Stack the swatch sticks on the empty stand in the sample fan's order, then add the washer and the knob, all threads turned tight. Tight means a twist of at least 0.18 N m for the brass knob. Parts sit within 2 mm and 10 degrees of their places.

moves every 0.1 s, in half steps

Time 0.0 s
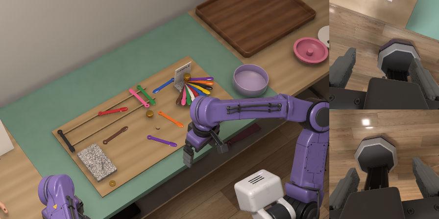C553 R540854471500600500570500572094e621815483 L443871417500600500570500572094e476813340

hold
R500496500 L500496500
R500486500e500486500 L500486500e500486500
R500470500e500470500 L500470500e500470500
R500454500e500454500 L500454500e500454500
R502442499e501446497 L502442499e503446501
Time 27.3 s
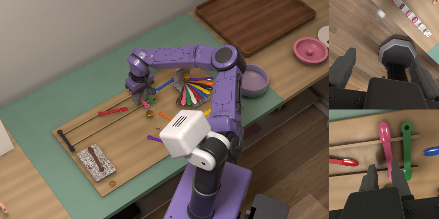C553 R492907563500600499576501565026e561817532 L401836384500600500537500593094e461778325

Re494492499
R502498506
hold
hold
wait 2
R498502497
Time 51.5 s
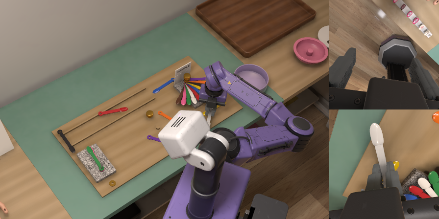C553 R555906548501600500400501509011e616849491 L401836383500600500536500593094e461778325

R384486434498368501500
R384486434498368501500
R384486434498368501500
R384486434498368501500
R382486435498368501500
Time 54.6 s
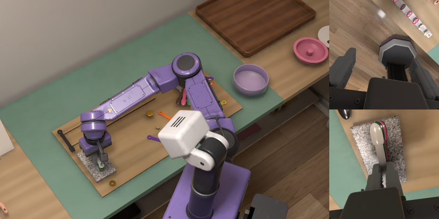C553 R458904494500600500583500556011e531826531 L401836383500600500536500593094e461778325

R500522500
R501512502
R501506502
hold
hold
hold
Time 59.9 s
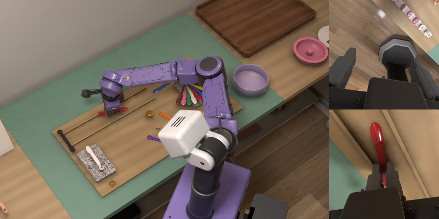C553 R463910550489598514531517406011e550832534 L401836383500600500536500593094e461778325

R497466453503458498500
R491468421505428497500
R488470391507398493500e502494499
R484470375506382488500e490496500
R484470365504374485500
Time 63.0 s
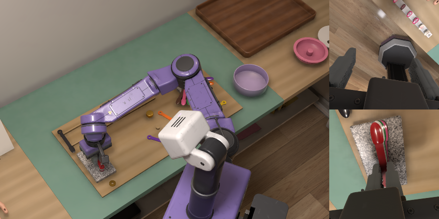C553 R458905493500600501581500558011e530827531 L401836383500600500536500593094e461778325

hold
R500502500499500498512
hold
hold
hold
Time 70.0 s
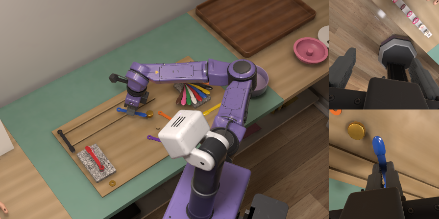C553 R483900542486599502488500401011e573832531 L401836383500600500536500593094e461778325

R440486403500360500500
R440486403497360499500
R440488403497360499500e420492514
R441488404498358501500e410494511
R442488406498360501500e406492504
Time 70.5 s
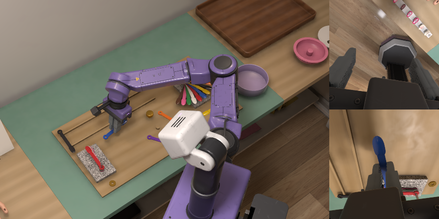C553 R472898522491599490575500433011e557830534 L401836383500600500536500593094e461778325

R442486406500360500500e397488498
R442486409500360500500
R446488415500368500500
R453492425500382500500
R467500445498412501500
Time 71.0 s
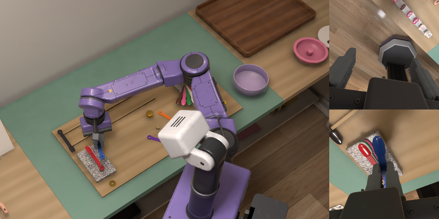C553 R458895501506599487592499538011e535826532 L400836383500600500536500593094e461778325

R479508463498444501500
R490510482498472501500
hold
hold
hold
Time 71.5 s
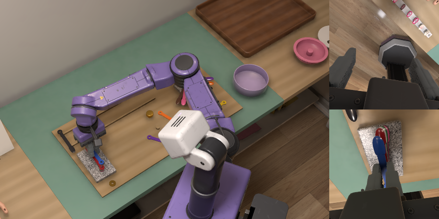C553 R456897496509599488579500561011e529825530 L401836383500600500536500593094e461778325

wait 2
R501506502
R501518502
R501530502
R502534499
R502530499
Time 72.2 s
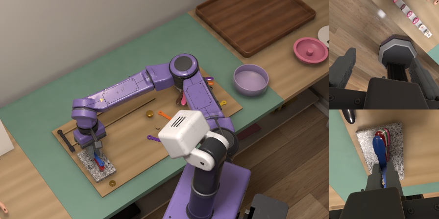C553 R456900497509599488580500561011e528827530 L401836383500600500536500593094e461778325

R500524500
R500516500
hold
hold
hold
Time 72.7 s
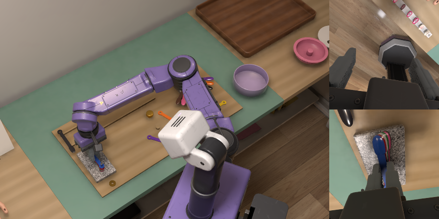C553 R456904496509599488580500561011e528828530 L401836383500600500536500593094e461778325

R500500500500500500512
hold
hold
hold
hold
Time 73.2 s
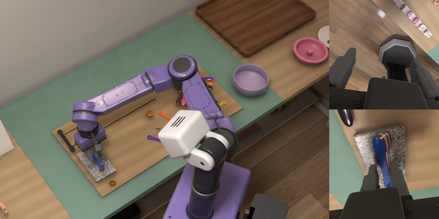C553 R456904497509599488580500561023e528828530 L401836383500600500536500593094e461778325

R500492500
R501486502
R505476504500506500500
R511472509500516500500
R532476522500544500500
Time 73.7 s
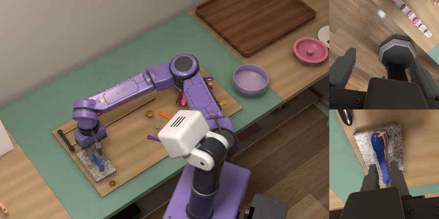C553 R456901497508599488582500558023e529827530 L401836383500600500536500593094e461778325

R556486535498572501500
R582496548497602502500
R595500556497620502500
R603502560496630501500
R604502562496634501500
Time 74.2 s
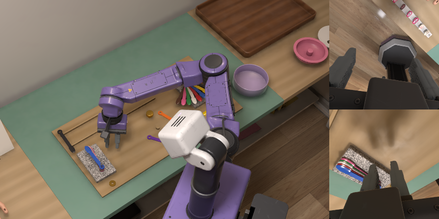C553 R473899507496599485599502488023e555829534 L401836383500600500536500593094e461778325

R605502564494636499500
R606502565493636500500
R607502567492636498500e639514445
R607502567492634498500
R607502567491634497500
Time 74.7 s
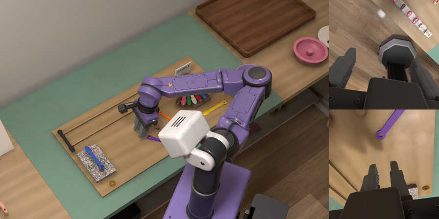C553 R496899522482598491541499409023e588833524 L401836383500600500536500593094e461778325

R607502567491634497500
R610502567491634497500
R611502569489634495503
R613502568489634495500
R612504566488636494500
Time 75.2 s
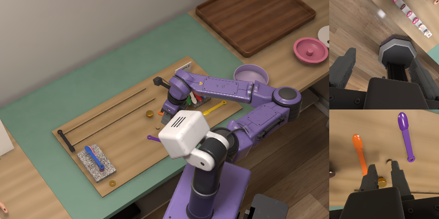C553 R520900537481598503444492417026e609837506 L401836383500600500536500593094e461778325

R613504565488636494500
R614504567487636495500e529512451
R614502567485634493500
R616502566485634493500
R615502564484634491500
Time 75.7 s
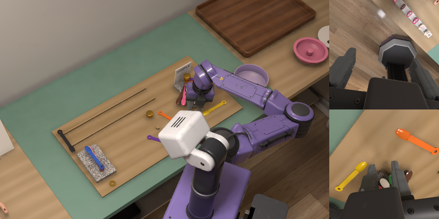C553 R544900551491599507401490506026e615840495 L401836383500600500536500593094e461778325

R611506562484630491500
R598518554485618493500
R582532545488598494500
R552542530491564494500
R529542517497534495500
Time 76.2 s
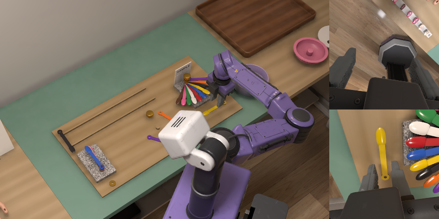C553 R565905562499600500437499578026e615845494 L401836383500600500536500593094e461778325

R509530506
hold
hold
R500500500500500500500
hold
hold
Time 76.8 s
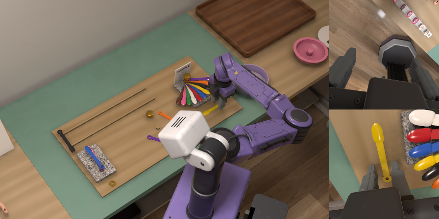C553 R566909562500600500441500581026e615846494 L401836383500600500536500593094e461778325

R501512502
R503522501
R503524501
R502516499
hold
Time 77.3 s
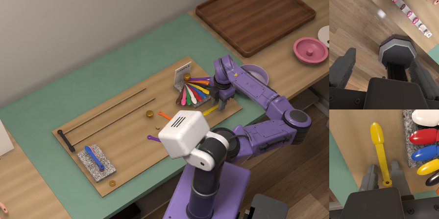C553 R566912562500600500441500581026e614847494 L401836383500600500536500593094e461778325

hold
hold
R500500500500500500474
hold
hold
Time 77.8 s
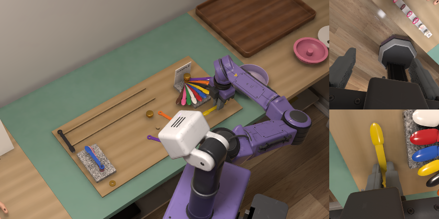C553 R566913562500600500441500581011e614847494 L401836383500600500536500593094e461778325

hold
R499498498
R497484499500498500500
R492468496500492500500
R474452484500468500500
R452446470500438500500
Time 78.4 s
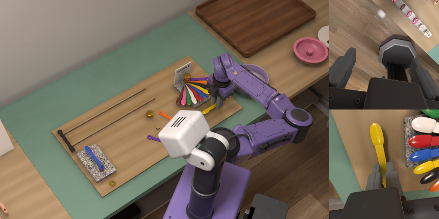C553 R564907561500600500433500574011e615845494 L401836383500600500536500593094e461778325

R427456454500406500500
R407474440500384500500
R396488434497372499500
R393492433497366499500
R393492433498366501500
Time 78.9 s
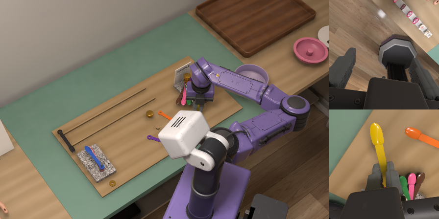C553 R543902548501600500400501493011e613838500 L401836383500600500536500593094e461778325

R395490432498366501500
R393490430499366503500
R393490430498364501500e445476565
R392492431498364501500e436476569
R393492433500366500500
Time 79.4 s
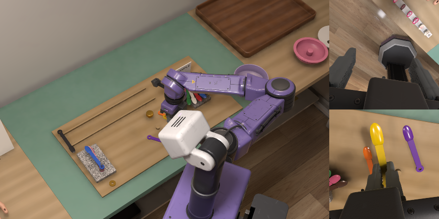C553 R520900533501600500454500411011e602832514 L401836383500600500536500593094e461778325

R393492433500366500500
R395490432498366501500
R395490432498366501500
R393490433498366501500
R393492433499366503500
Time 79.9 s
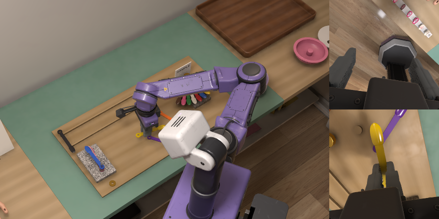C553 R499898520501600500543500410011e581831528 L401836383500600500536500593094e461778325

R392492431499366503500
R393490433499366503500
R393490433500364500500
R393490433500364500500e370500509 Le502500499
R393490433500366500500
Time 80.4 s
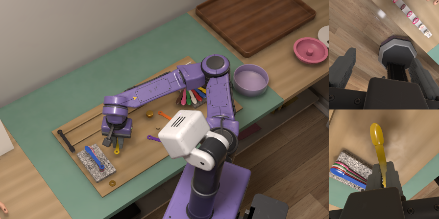C553 R473896503501600500600499500011e553831534 L401836383500600500536500593094e461778325

R401492437498376501500
R414494445498392501500
R439502462499422503500
R462510477499452503500
R483510490499476503500
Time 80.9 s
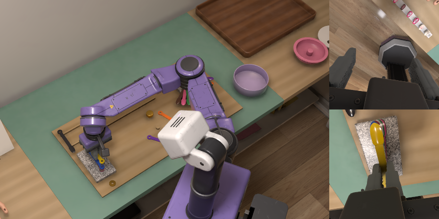C553 R458897494500600500579500561011e533829532 L400836383500600500536500593094e461778325

hold
R499502498500498500500
R500500500
hold
hold
R500502500
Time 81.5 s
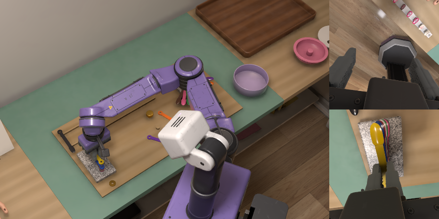C553 R458897493500600500578500563011e532830531 L401836383500600500536500593094e461778325

R502506499
R502518499
R502530499
R502536499
R500532500
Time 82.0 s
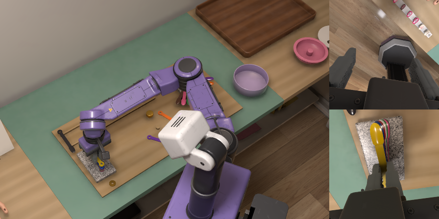C553 R458901493500600500578500562011e532831531 L401836383500600500536500593094e461778325

R500526500
hold
hold
hold
R502498499500500500512
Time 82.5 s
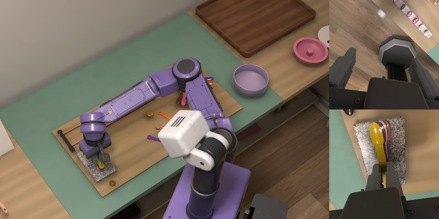C553 R458904493500600500578500562011e531832531 L401836383500600500536500593094e461778325

hold
hold
hold
R500498500
R500492500
R498484501500502500500
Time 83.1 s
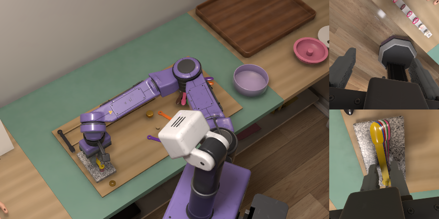C553 R458903493500600500578500562023e531832531 L401836383500600500536500593094e461778325

R497476502500506500500
R495470503500516500500e502500499
R486470512500542500500
R478476520500572500500
R467490530500600500500
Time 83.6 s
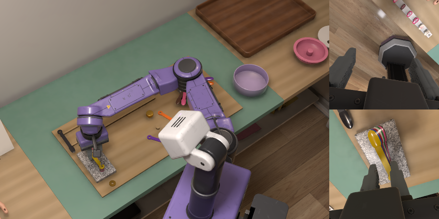C553 R455897496500600500593500537023e531831531 L401836383500600500536500593094e461778325

R462502533500618500500
R459510536500628500500
R455512536500632500500e473522489
R455512536501634502500e476526490
R457512537501634502500
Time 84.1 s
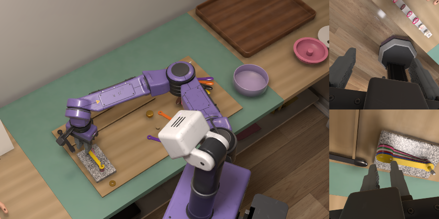C553 R446900503500600500583500444023e526835529 L401836383500600500536500593094e461778325

R457512537501634502500
R457512537500632500503
R456512538500632500500
R457514537500632500500e467524481
R456512538503634501500e468528478
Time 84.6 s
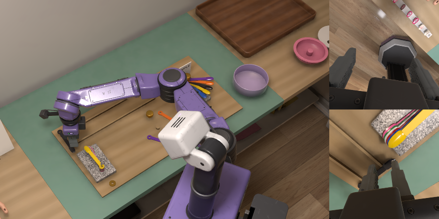C553 R436902512501600499497499400026e519839526 L401836383500600500536500593094e461778325

R457514537503632501500
R460514533501626502500
R464512529501612502500
R472516522501584502500
R483518517503554501500
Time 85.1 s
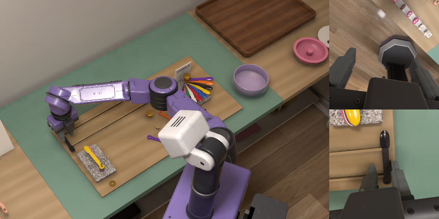C553 R429905518500600499427500432026e512843521 L401836383500600500536500593094e461778325

R491514508501528502500
hold
R500502500
hold
hold
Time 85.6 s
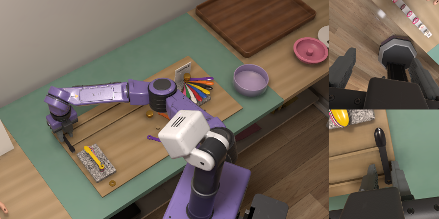C553 R428907519500600500419500442026e512845520 L401836383500600500536500593094e461778325

R499512498
R498522497
R498524497
R499516498500502500500
hold
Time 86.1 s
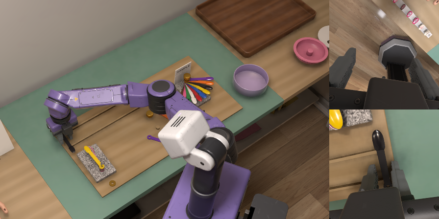C553 R427911518500600500419500442026e511846519 L401836383500600500536500593094e461778325

R500502500500500500474
R500500500500500500500
hold
hold
R500496500
R502482499500496500500
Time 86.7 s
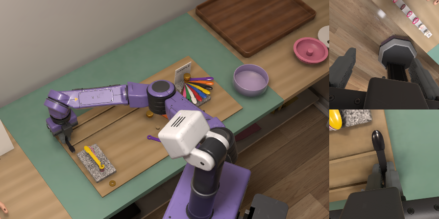C553 R427911518500600500418500442011e511846519 L401836383500600500536500593094e461778325

R505468497500486500500
R513454491500458500500
R524450481500428500500
R532456473500398500500
R539470468501380497500e532480522
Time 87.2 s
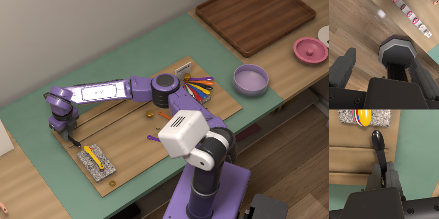C553 R430903516499600500438500421011e515841523 L401836383500600500536500593094e461778325

R542482466501370497500e531484520
R542488466499366498500
R542490466499364498500
R542490466499364498500
R542490466499364498500
